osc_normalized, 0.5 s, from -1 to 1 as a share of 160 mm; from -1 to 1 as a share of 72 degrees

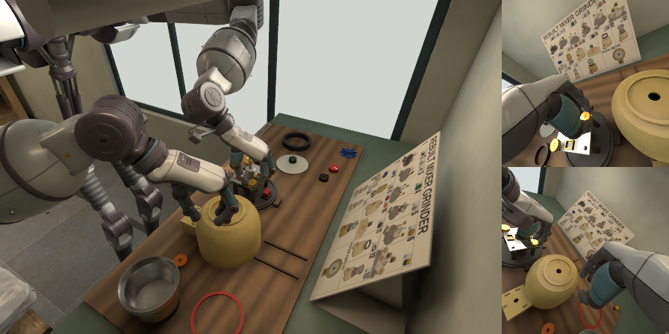R 745 -216 196, 0 1 -100, 86 51 1, 27, tips 22 34 153, 33 82 155, 9 82 155. L 723 2 112, 0 1 -100, -92 -39 -1, 17, tips 22 -41 153, 34 -77 155, 9 -80 153. Base. Camera 1026 -508 629, -40 67 -62, 87 50 -2

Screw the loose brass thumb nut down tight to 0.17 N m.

[0.000, 0.000, 0.000, 0.000, 0.000, 0.000, 0.53, 0.000, 0.000, 0.000, 0.000, 0.000, 0.000, 0.000, 0.000, 0.000, -0.004, 0.004, -0.001, 0.001, 0.001, -0.223, 1.00, 0.013, -0.095, -0.047, -0.006, 0.051, -0.021, -0.004, 0.045, -0.023, 0.000, 0.000, 0.000]
